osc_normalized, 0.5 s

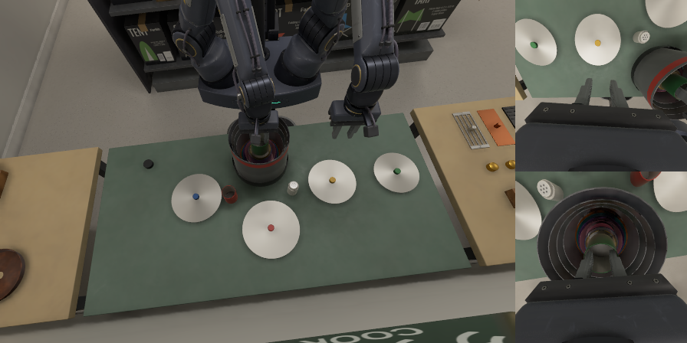R 369 -1 163, 0 -1 -100, 1 -100 1, 30. L 403 240 237, 0 0 -100, 0 -100 0, 33. Base. Camera 773 17 831, -40 -3 -92, 1 100 -4

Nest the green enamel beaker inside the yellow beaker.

[-0.002, 0.001, -0.351, 0.000, 0.000, 0.000, 0.40, 0.000, 0.000, 0.000, 0.000, 0.000, 0.000, 0.40, 0.000, 0.000, 0.000]
